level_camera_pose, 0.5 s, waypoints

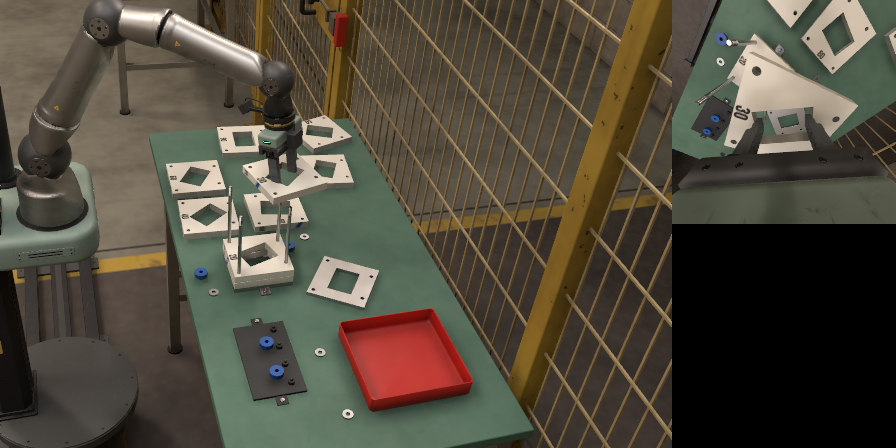R -14 1034 1504, 14 99 -7, 45 0 89, 59. Base. Camera 1281, 6 61 79, 100 -10 0
R496758626514599493545500589059 B500500500

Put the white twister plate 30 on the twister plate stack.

R485761616511599490567500574070
